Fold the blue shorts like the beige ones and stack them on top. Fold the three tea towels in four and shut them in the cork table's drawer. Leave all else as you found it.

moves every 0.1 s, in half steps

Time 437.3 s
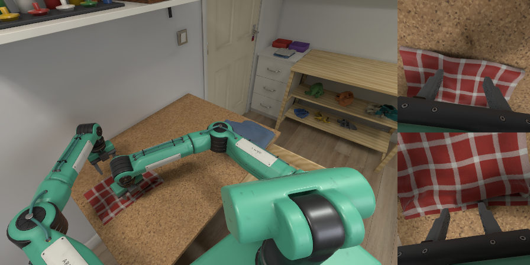C541 R420683362483597517570500572051e516629390 L387679393503600498572500570070e396621302

R503548495503498503500 L499514498500498500500
R502544499503498505500 L499516498
R502534499 L501512498
R502524499 L502508499
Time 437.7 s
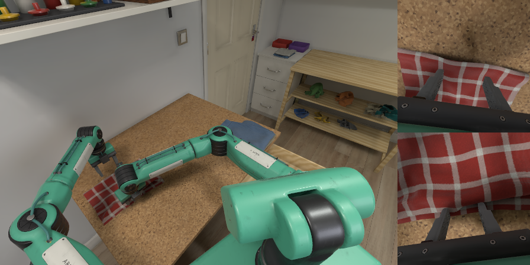C541 R420692362480596519569500572051e516635390 L386682393503600498571500570070e396623302

R500516500502500501500 L502508499
R499512502 L502508501
R499512504 L502506501
R496514507 L502504501
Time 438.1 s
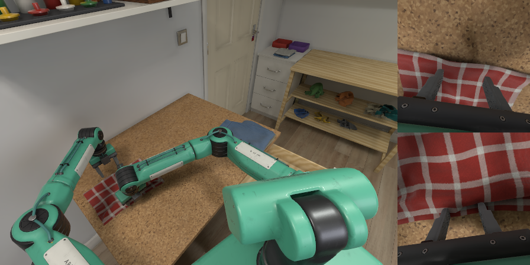C541 R420693362480596519569500572051e516636390 L387684393503600498571500570070e396624302

R494516507500500500500 L500502500
hold
hold
hold
R496516507502500501490 L500500500
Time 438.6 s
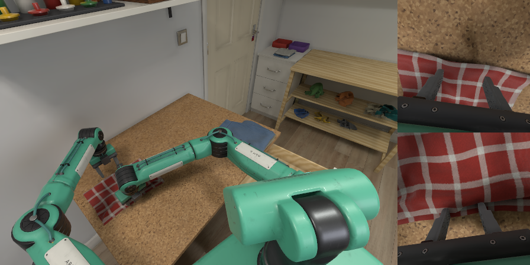C541 R420693362481596519569500572051e516636389 L387684393503600498571500570070e396624302

R496516507501500502490
R496516507501500502495
hold
R498516506502500501492
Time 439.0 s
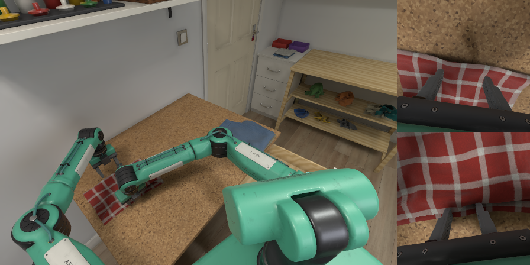C541 R419693362480596519569500573042e516636389 L386684393503600498571500570070e396624302

hold
hold
hold
R499516504500502500490
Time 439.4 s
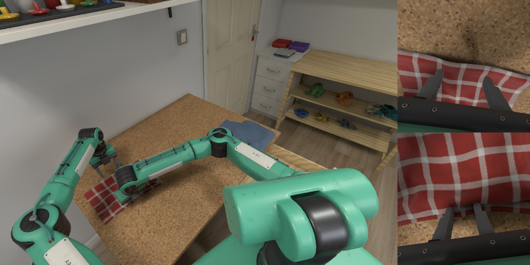C541 R419693362480596519569500573036e516636389 L386684393503600498571500570070e396624302

R499516504500502500490
R501516504500500500490
R501516504502500501490
R501516504502500501490
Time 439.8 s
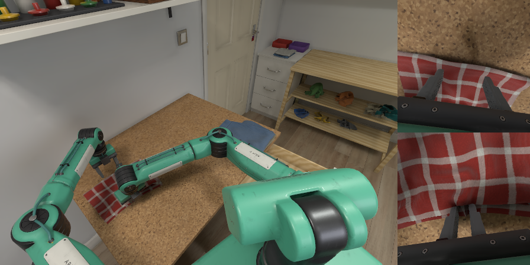C541 R419693362480596519569500572019e516636389 L386684393503600498571500570070e396624302

R501516504500500500490
R503516505500500500495
R503516505501500498495
hold
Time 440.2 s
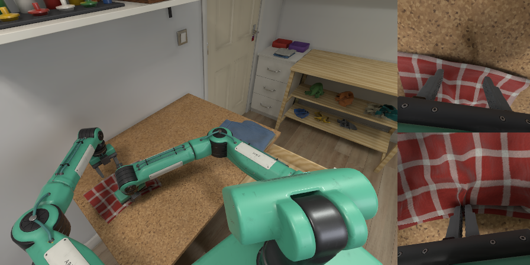C541 R419693362479596519569500573006e516636389 L386684393503600498571500570070e396624302

hold
hold
hold
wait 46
R503502503497500497500
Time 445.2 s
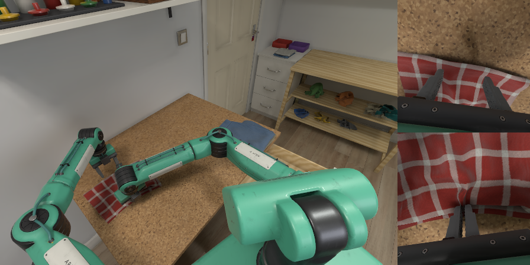C541 R419693362480596519569500573006e516636389 L386684393503600498571500570070e396624302

R504490501495500495500
R502478501493500494500
R503466497495500495500
R503462497495500495500
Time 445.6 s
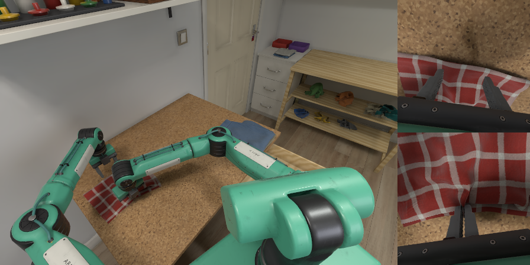C541 R419689362484598515569500573005e515635389 L386684393503600498571500570070e396624302

R503468497495500495500
R502480501
hold
hold
R504498499
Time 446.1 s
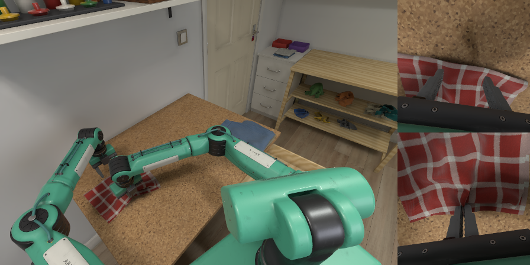C541 R419685362486598513569500572005e514633388 L386684393503600498571500570070e396624302

L502502499
L505522497500502500500
L507542498500504500500
L505544497500504500500
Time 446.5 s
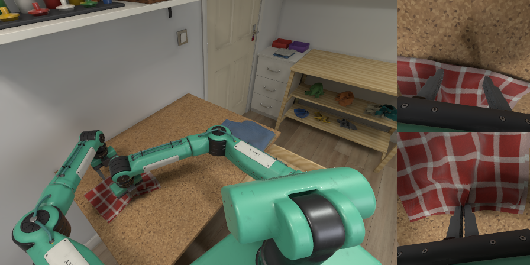C541 R419685362486598514569500572005e514633388 L387689393503600497572500569070e395626302

L502532499
L502520499
L504516499
L504510499e506504510
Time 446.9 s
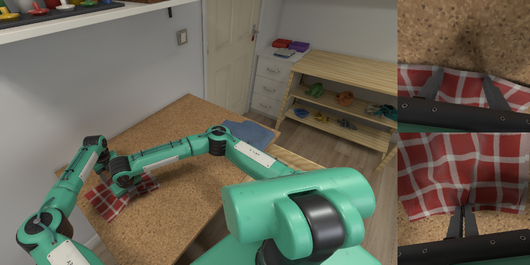C541 R419685362486598514569500572005e514633388 L387695393503600497573500569070e395630302

Re498494499 L502506501
hold
L502506499
hold
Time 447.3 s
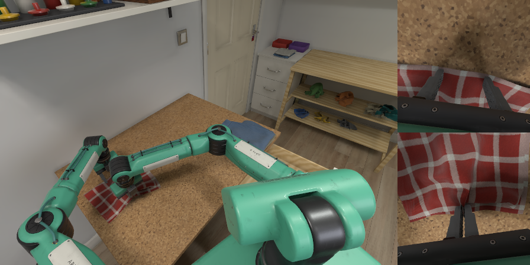C541 R419685362486598514569500572005e514632388 L387695393503600497573500569070e396629302

hold
L502506499500500500490
hold
hold
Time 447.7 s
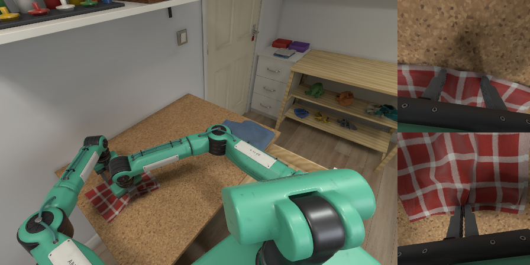C541 R419685362486598514569500572005e514632388 L387695393502600497573500569061e396629302

hold
L502506499500500500490
hold
hold
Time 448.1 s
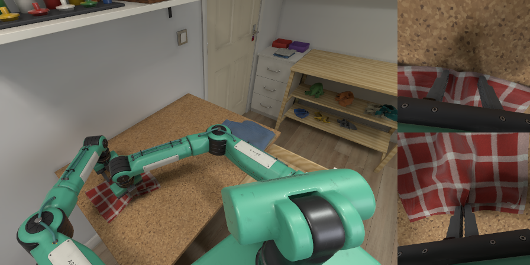C541 R419685362486598514569500572005e514632388 L387695393503600498573500569051e396629302

L502506499500500500490
hold
L501506496
hold
L501506496500500500490
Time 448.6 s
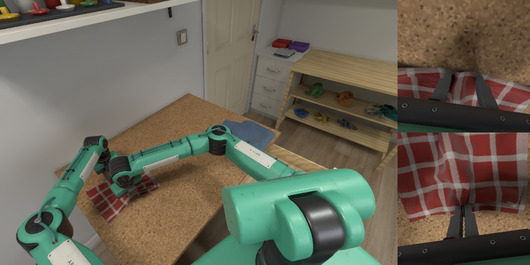C541 R419685362486598514569500572005e514632388 L387695393503600498573499569034e395629302

hold
hold
L502506499498500499497
L502506499498500499490
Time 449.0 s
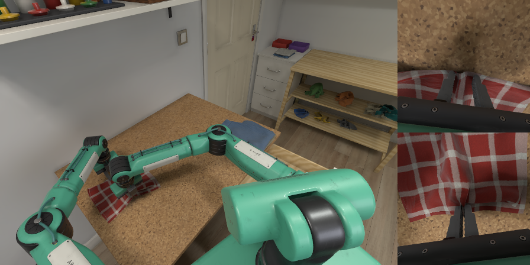C541 R419685362486598514569500572005e514632388 L387695393503600498573499568024e395629302

hold
hold
hold
L501506496499500502490
hold
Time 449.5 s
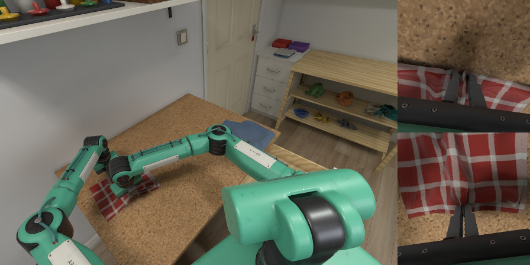C541 R419685362486598514569500572005e514632388 L387695393503600498573499568016e395629302

L501506498498500499497
hold
L501506498500500500493
L501506498499500502493
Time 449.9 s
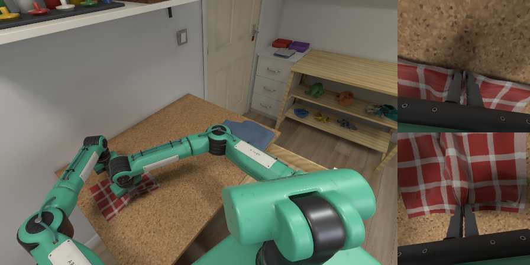C541 R419685362486598514569500572005e514632388 L387695393503600498573499568010e396629302

L501506498499498502495
L501506498499498502495
hold
hold
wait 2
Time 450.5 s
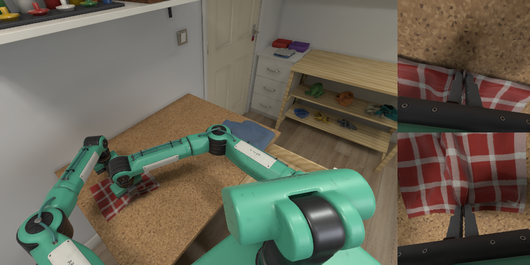C541 R419685362486598514569500572005e514632388 L387695393503600498573499569007e395629302

R502498499498500499500 L501496498
R502496499497500497500 L501484496
R502492499 L501474496
R502488499499500498500 L501466498500498500500
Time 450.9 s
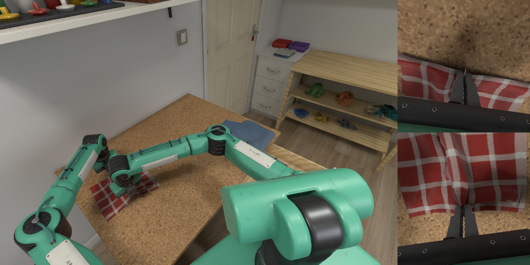C541 R419685362488598512569500573005e514632388 L387692392503600498572500569003e395628302

R504488499 L502460499
R504486499499500498500 L502458499
R504482499495500497500 L502456499501498502500e503476503
R505474497493500494500 L503452497501496502500
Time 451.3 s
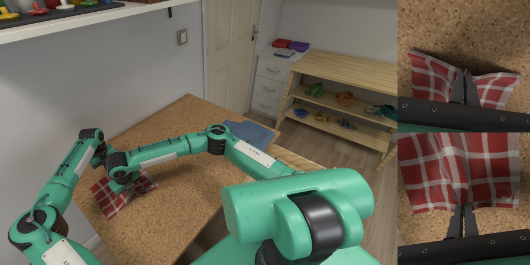C541 R419682362490599509569500572005e514631388 L387683392502600498571500570003e395624301

R505464497495500495500 L505448497
R503456497495500495500 L505446497502498501500
R504446499495500495500 L504440499501498502500
R505438497493500494500 L503438497
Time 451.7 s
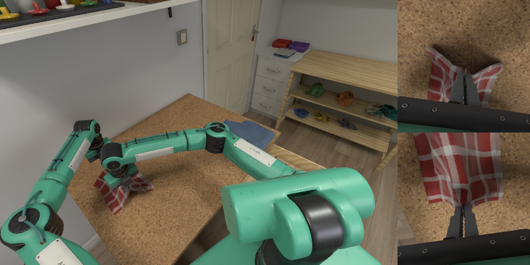C541 R420672362495600506569500573005e512627386 L387671392501600499570500571003e395618300

R505430497493500494500 L505434497501498502500
R505422497493498494500 L505432497502496501500e509466504
R505416495495498495500 L505426497
R505418497495500495500 L505428497501498502500
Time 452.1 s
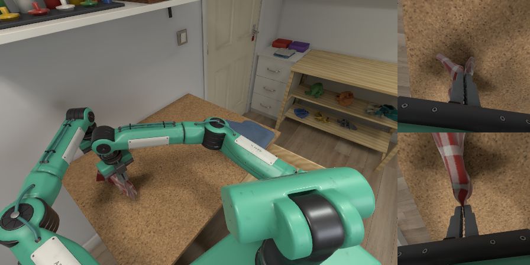C541 R420657361498600501568500573005e510619383 L388658392501600500569499573003e396611300

R505448497 L505454497
R504482499
hold
hold
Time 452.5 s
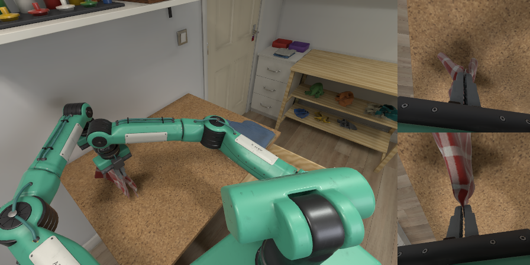C541 R420651361500600500568500573005e510616382 L388653392500600500568500573003e397609299

hold
hold
R504498499 L504496499
R506498500 L506498500
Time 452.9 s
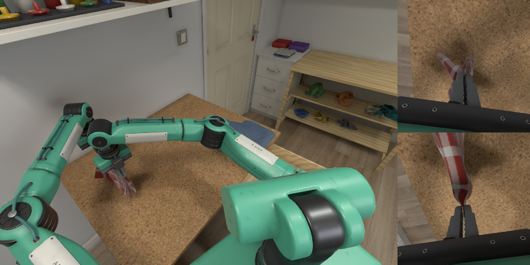C541 R420651361500600500568500573005e510616382 L388653392500600500568500573003e397609299

hold
hold
hold
hold
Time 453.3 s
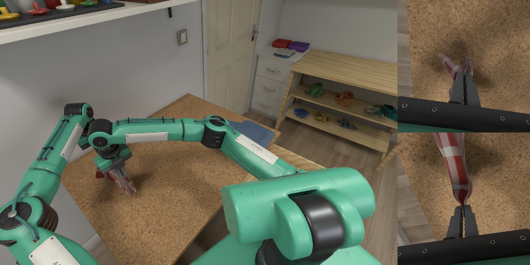C541 R421651361500600500568500573005e510616382 L388653392500600500568500573003e397609299

L502496499
hold
hold
hold
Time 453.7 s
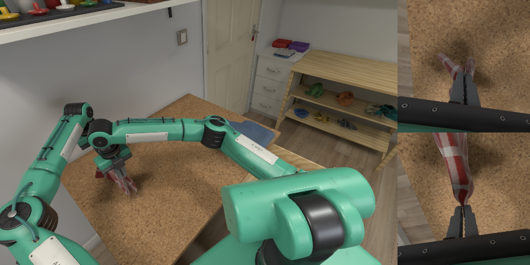C541 R421651361500600500568500573005e510616382 L388653392500600500568500573003e397609299

hold
hold
hold
hold
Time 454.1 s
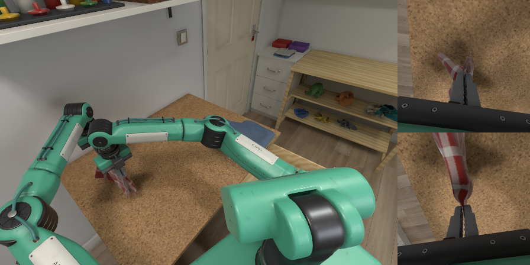C541 R421651361500600500568500573005e510616382 L388653392500600500568500573003e397609299

hold
hold
hold
hold
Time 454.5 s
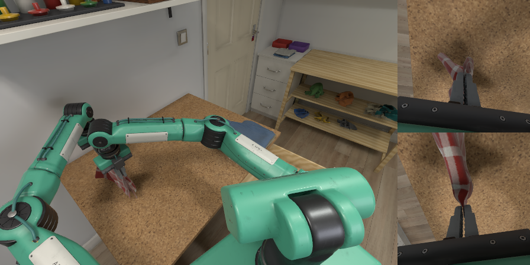C541 R421651361500600500568500573005e510616382 L388653391500600500568500573003e397609299

hold
hold
hold
hold
hold
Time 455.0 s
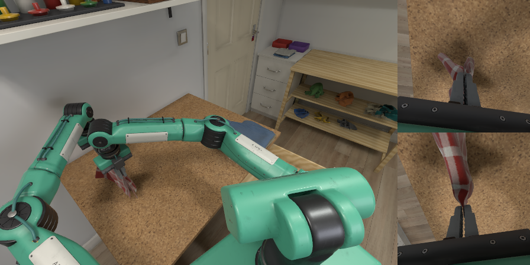C541 R421651361500600500568500573005e510616382 L388653392500600500568500573003e397609299

R530498487500494500500e516498517 L526498478500494500500
R558498476500488500500e538500537 L548498459500488500500
R572496471500486500500e549486542 L559496449499484502500
R572498469498484499500e543478534 L559494449499484502500
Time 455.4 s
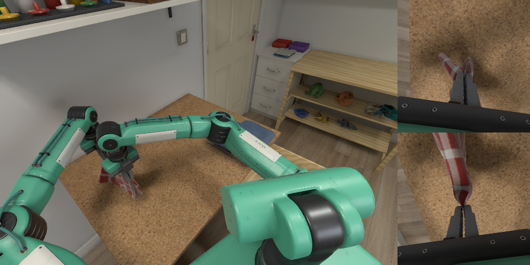C541 R430651357499600500563500578005e517614388 L396653385500600500563500578003e393608292

R572500471499484498500 L556496451500484500500
R569500473501486498500 L556498451500484500500e486492467
R569500473500486500500 L558498451500486500500
R570498471498484499500 L559496449500486500500
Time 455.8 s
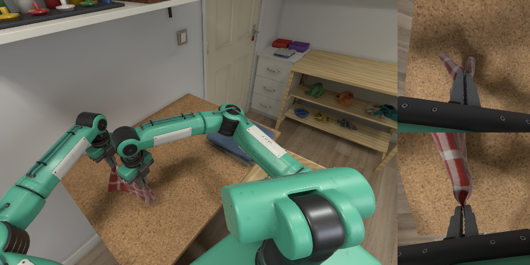C541 R442651352500600501555500583005e526613395 L407653376500600500555500584003e389606284

R570498471499484498500 L558496451500484500500
R567498472501486498500 L556498451498484499500
R567498472500486500500e541476519 L558498451498486499500
R570498471498486499500e545466518 L558498451500486500500
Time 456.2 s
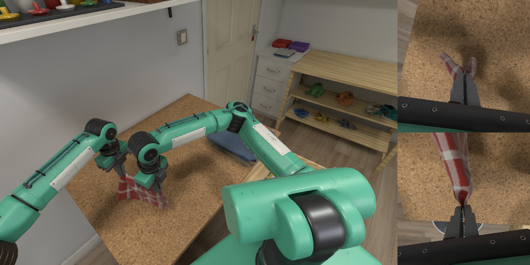C541 R458651346500600500544500590005e533611400 L420653364500600500544500590003e387605278

R570498471498484499500 L558498451500484500500
R570498471501484498500 L556498451500484500500e498488483
R567498472501486498500 L556498453500486500500
R567498472500486500500 L558498451500486500500
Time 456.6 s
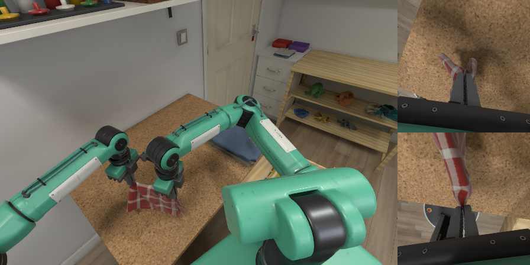C541 R471651340500600501535499594005e540609403 L431653355500600501535500594003e386603274

R570500471498484499500 L558498451500484500500
R570500471498484499500 L558498451498484499500
R569500473501486498500 L556498453498486499500
R569498473501486498500 L556498453500486500500e505484497
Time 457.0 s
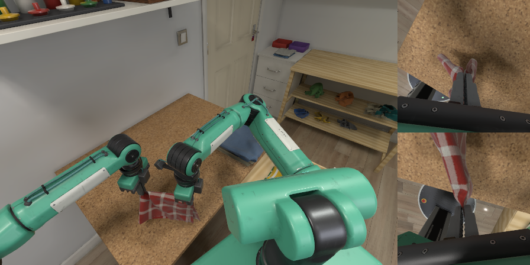C541 R486651334499600500524500597005e545609405 L443653344500600500524500597003e387601272

R568498470499486498500 L556498451500484500500e505482497
R565498472499486498500 L553498454500486500500e506482500
R541500484 L532498471500492500500
R516500494501496498500 L511498490
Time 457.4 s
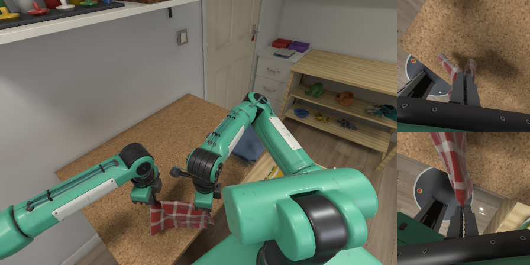C541 R499651329500600500514500599005e549608406 L455653334500600500514500599003e388597271

hold
hold
hold
R504498499 B499499496
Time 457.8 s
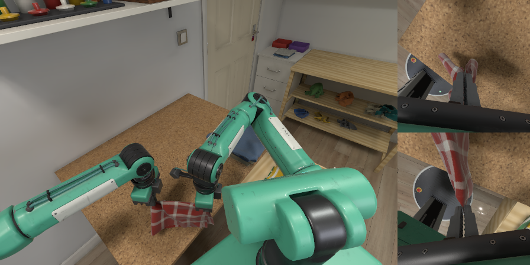C541 R499651328500600500513500599005e548608406 L455653334501600500514500599003e388597271

B497497485
B494494471
B491491457
B488488446
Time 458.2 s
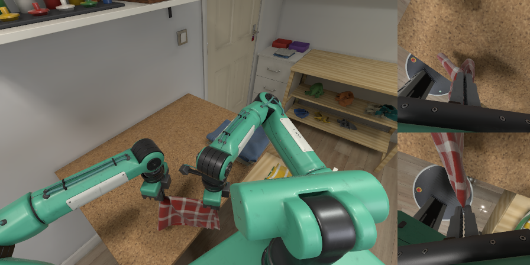C541 R507651331501600500521500598005e563608404 L464653340501600500522500598003e392597283

B485486437
B484485430
B484485426
B483485425
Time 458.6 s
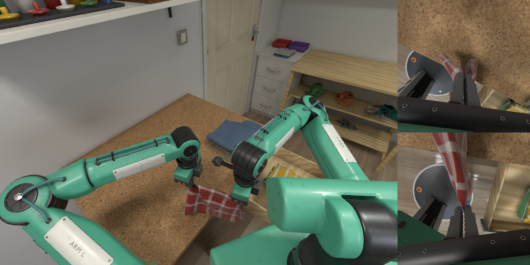C541 R531651333500600500540500591005e599608394 L490652351501600500541500591003e407597310

B483485426
B485486431
B487487438
B488489447
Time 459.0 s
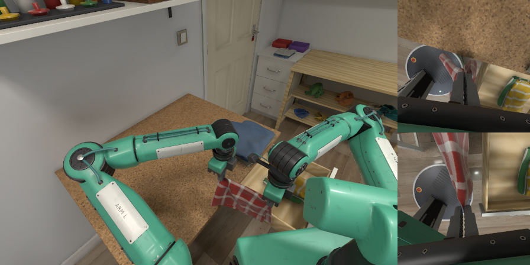C541 R554651331500600500558500581005e633608377 L517652357501600500559500581003e428597334

B491491459
B494494472
B497497486
hold
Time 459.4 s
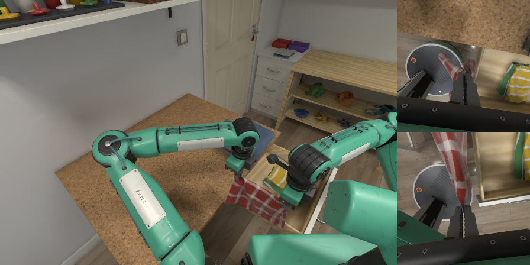C541 R564651329500600500565500576005e647608367 L530652358500600500566500575003e438597343

hold
hold
hold
L503498497
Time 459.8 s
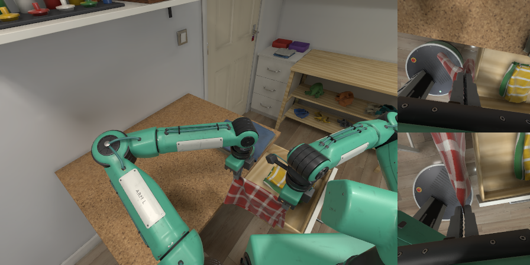C541 R563651329500600500565500576005e647608367 L529653358501600500566500575003e438597343

hold
hold
L499498502500500500500
hold
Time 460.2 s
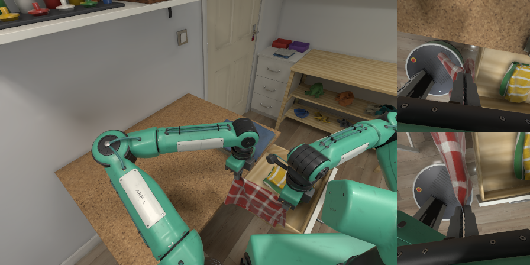C541 R563651329500600500565500576005e647608367 L529653358501600500566500575003e438597343

hold
hold
hold
hold
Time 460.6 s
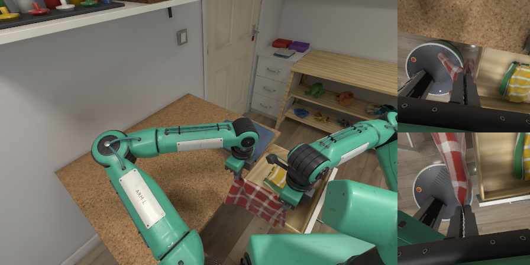C541 R563651329501600500565500576005e647608367 L529653358501600500566500575003e438597343

hold
hold
hold
hold
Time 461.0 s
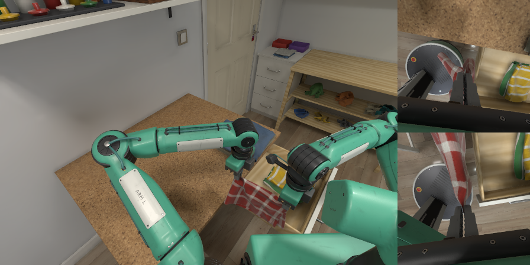C541 R563651329501600500565500576005e647608367 L529653358501600500566500575003e438597343

hold
hold
hold
hold
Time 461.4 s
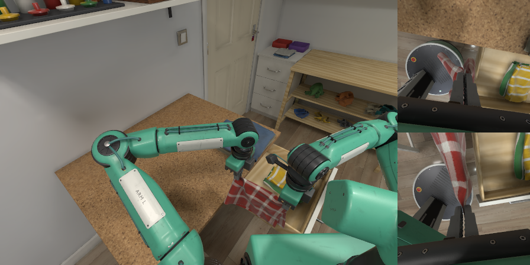C541 R563651329501600500565500576005e647608367 L529653358501600500566500575003e438597343

hold
hold
hold
hold
